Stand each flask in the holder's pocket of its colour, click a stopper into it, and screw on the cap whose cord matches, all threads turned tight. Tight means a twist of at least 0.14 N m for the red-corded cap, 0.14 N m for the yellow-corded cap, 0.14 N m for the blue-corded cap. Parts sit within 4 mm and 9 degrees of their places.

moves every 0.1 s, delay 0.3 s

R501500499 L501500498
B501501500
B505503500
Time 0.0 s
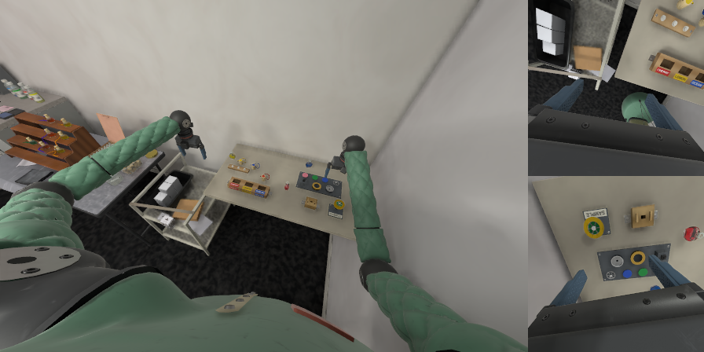C550 R594678401500600500402500522110e596669283 L404665428500600500598500478110e340609318

R500501499 B510507500
L500501501 B515511500
B519513500
B523516500
B527518500
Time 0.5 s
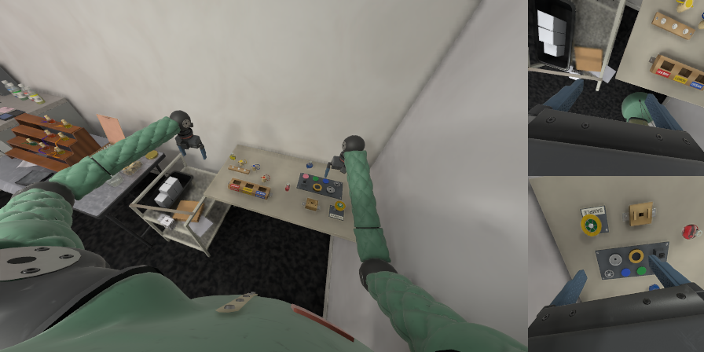C550 R594678402500600500402500522110e595669283 L404665429500600500598500478110e340610318

B529520500
B530521500
B532522500
B531522500
B531522500
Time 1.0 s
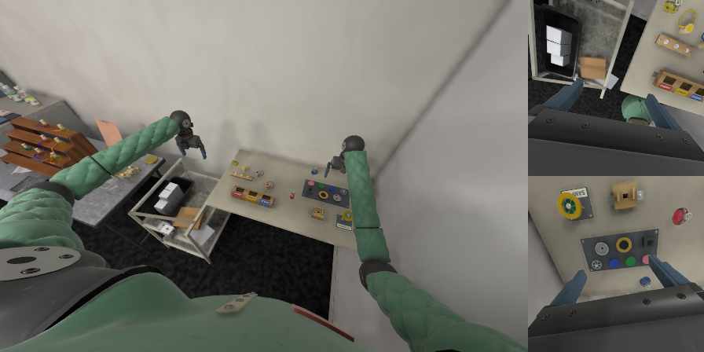C550 R594678402500600500402500522110e596669281 L404665428500600500598500478110e341610317

B529520500
B527519501
B524517501
B520514500
R501500498 B516511500
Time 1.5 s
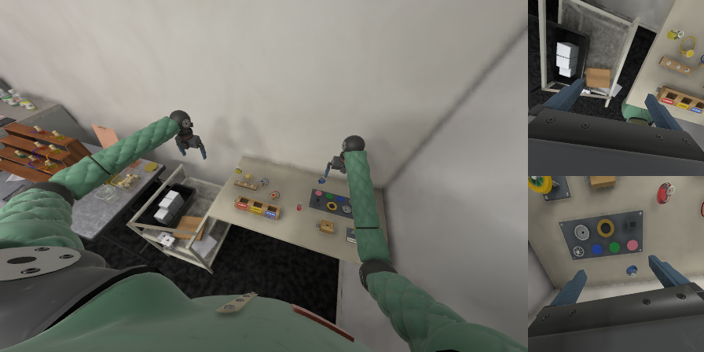C550 R594678401500600500402500522110e596669281 L404665428500600500598500478110e341609316

B511507500
B507504500
hold
hold
hold
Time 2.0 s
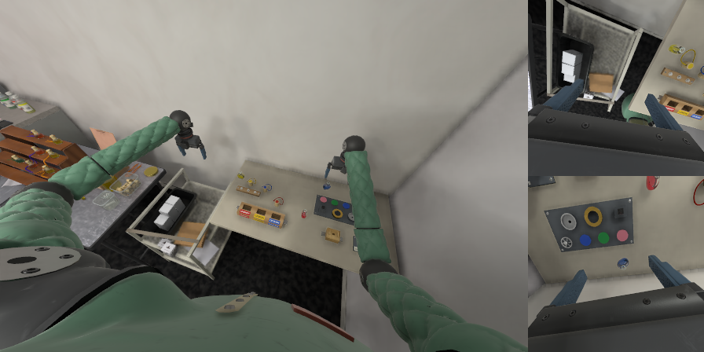C550 R595678401500600500402500522110e596669281 L404665427500600500598500478110e340609317

hold
hold
R501506503500500500460 L501500499
R502512507500500500460
R503523514500500500460
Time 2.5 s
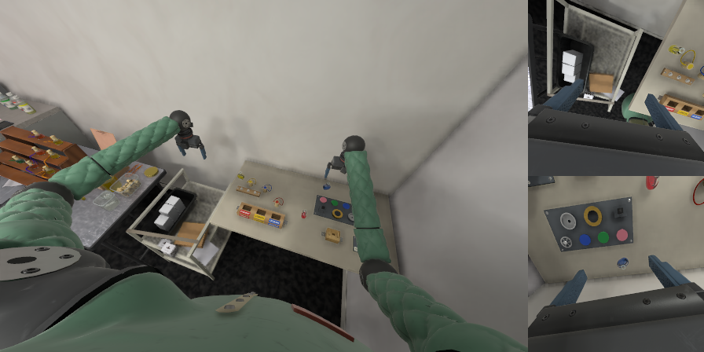C550 R594678401500600500402500522110e596669283 L404665428500600500598500478110e340609318

R504533521500500500460
R504540526500500500470
R504543528501500500500
R504537525
R503529518
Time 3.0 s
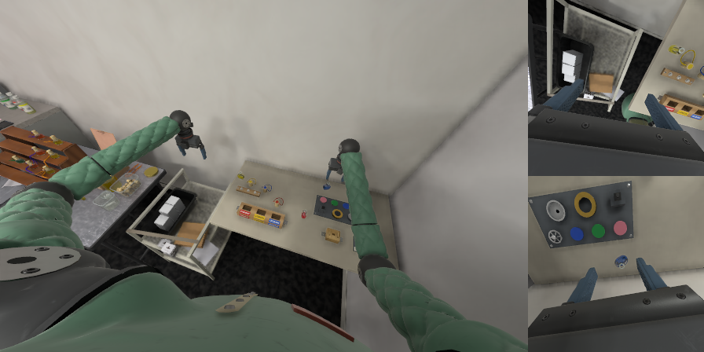C550 R595689410500600499402500522064e595667286 L404665428500600500598500478110e340609318

R502517510
R501508504
R501503501
R501502500
hold
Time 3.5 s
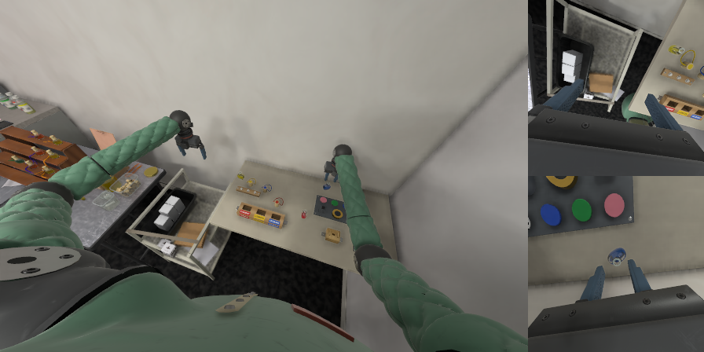C550 R597705420500600500402500522042e592663293 L404665428500600500598500478110e340609318

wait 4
R501500498
hold
R501500498
hold
hold
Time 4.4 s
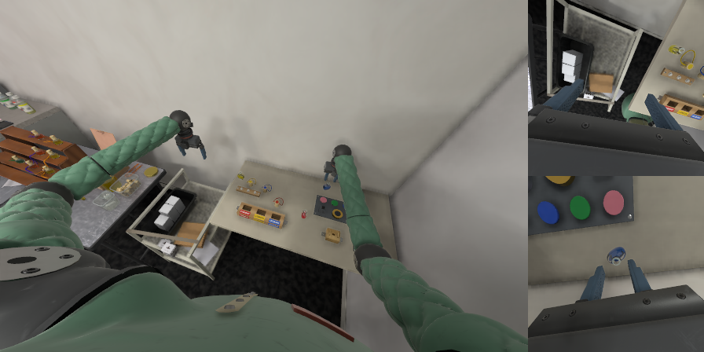C550 R597706420500600500402500522042e592663294 L404665428500600500598500478110e340609318

R501504499
R500508499
R500512499
R500515499
R501514499
R501512499
R500509499
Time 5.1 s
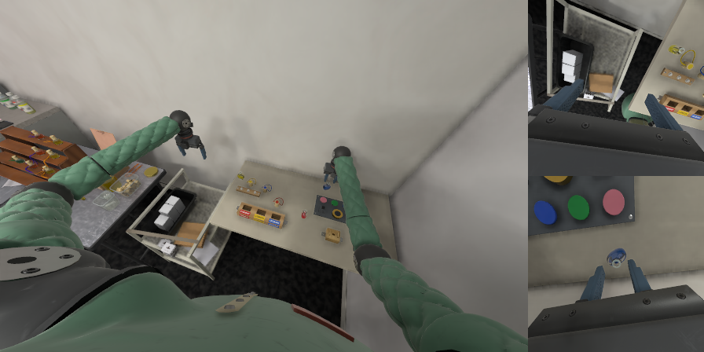C550 R597709420500600500402500522042e592663294 L404665428500600500598500478110e340609318

R500505499
R501502499
hold
R500501498500500500460
R500501498500500500460
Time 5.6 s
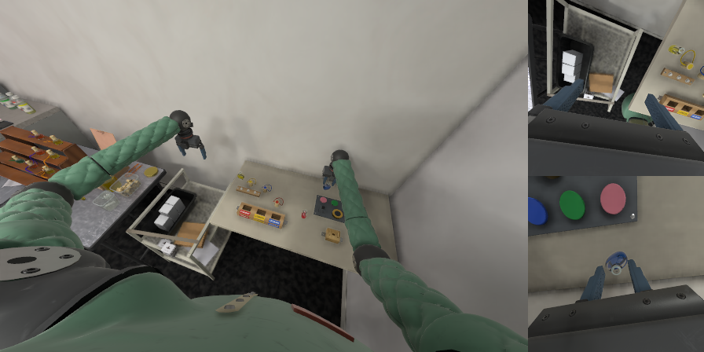C550 R597714421500600500402500522042e591664293 L404665428500600500598500478110e340609318

R501500499500500501460
R501500499500500501467
R500500499500500500500
R500500499
hold
hold
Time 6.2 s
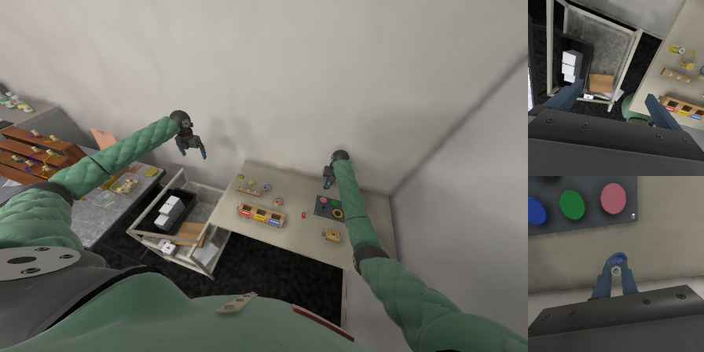C550 R597714421499600500402500522017e591664293 L404665428500600500598500478110e340609318

R501493498
R500484498
R493472494500501500500
R483466488500502500500
R468471478500504500500
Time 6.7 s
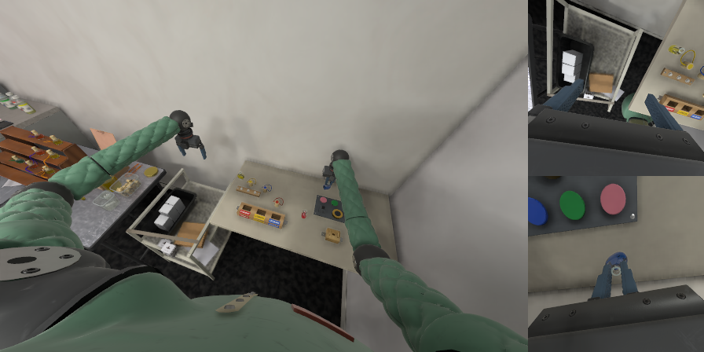C550 R597713420500600500402500522017e591664293 L404665428500600500598500478110e340609318

R456480470500506500500
R450490466500507500500
R449497465500508500500
R447502465499508501500
R448503465499508501500
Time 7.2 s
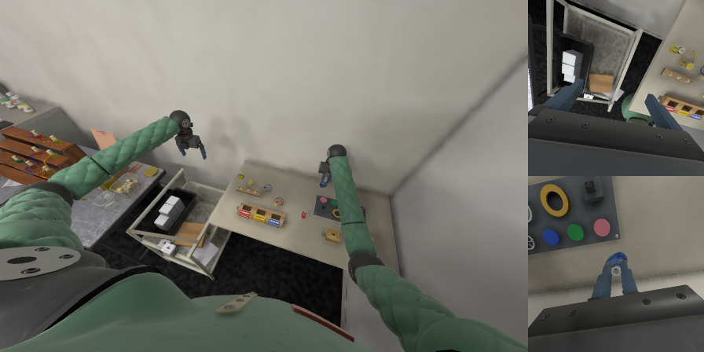C550 R583698412500600500404500527017e586669287 L404665428500600500598500478110e340609318

R449502465500507500500
R448502465500507500500
R448503465500507500500
R449503465500507500500
R447503464500508500500
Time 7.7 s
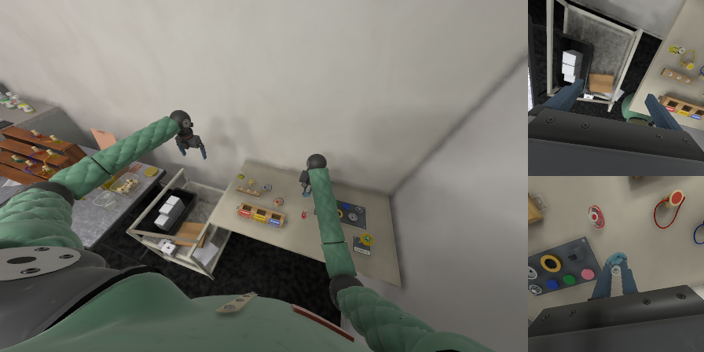C550 R555698393500600500409500541017e568679271 L404665428500600500598500478110e341609318

R450504466500508500500e468504478
R458505471500506500500e489503486
R465506476500504501500e497502491
R480507485
R491506492
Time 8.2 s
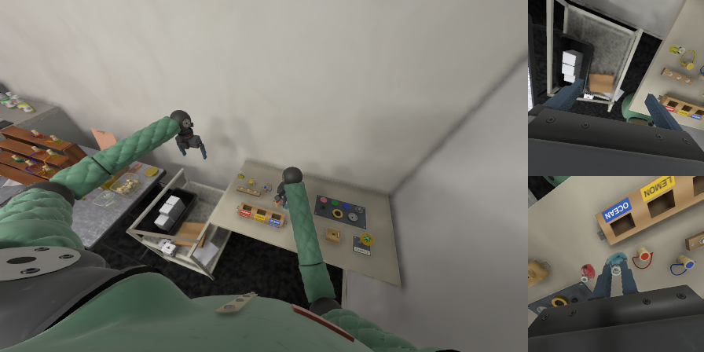C550 R527700374501600501416500554017e550684256 L405665428500600500598500478110e341610319

R497504496
R499502498
R500501499
hold
hold
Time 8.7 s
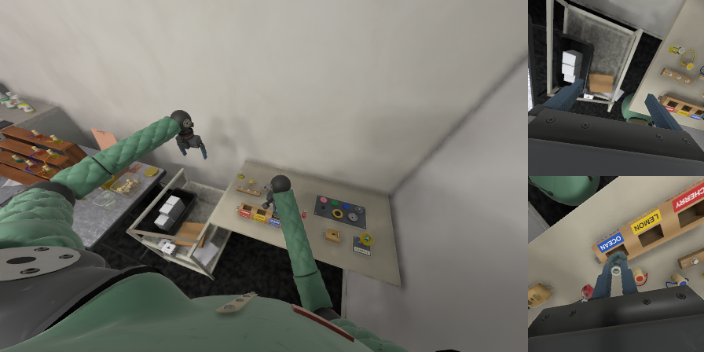C550 R516702367500600500418500557017e549685250 L405665428500600500598500478110e341610319

hold
hold
hold
hold
R501504499
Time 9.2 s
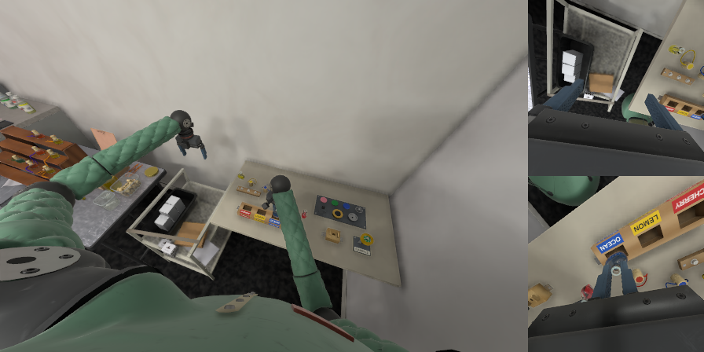C550 R516703367500600500418500557017e549685250 L405665428500600500598500478110e341610319

R500509499
R500514499
R500517499499501500500
R501517499
R501514499
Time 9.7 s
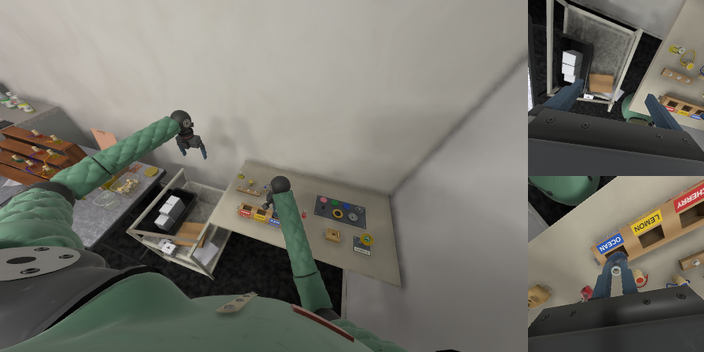C550 R516705367500600500418500557017e549685250 L405665428500600500598500478110e341610319

R501510499
R500505499
R500502499
hold
R501500499
